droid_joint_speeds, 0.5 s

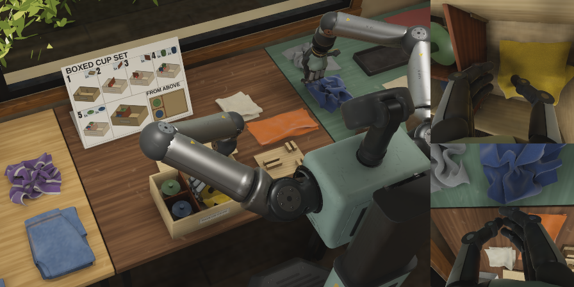R joints 111 33 -118 81 -70 14 -42, 648 -250 106, 14 0 -99, -99 -1 -14, 0, tips 0 -7 145, 23 3 146, 0 7 148, -23 2 146. L joints 122 50 -131 139 -78 0 -97, 359 310 56, 0 23 -97, 1 -97 -23, 31, tips 0 25 145, 23 -23 147, 0 -24 147, -23 -23 147. Torso joints 612. Base. Camera -522 772 1554, 55 -30 -78, -42 -91 5

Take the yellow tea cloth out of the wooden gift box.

[0.00, 0.00, 0.00, 0.00, 0.00, 0.00, 0.00, 1.00, 0.000, 0.000, 0.000, 0.000, 0.000, 0.000, 0.000, 0.000, 0.000, 0.000, 0.000, 0.000, -0.09, -0.03, -0.07, -0.05, 0.08, -0.13, -0.01, 0.76, 0.000, 0.000, 0.000, 0.000, 0.000, 0.000, 0.000, 0.000, 0.000, 0.000, 0.000, 0.000, 0.002, 0.000, 0.000, 0.000]
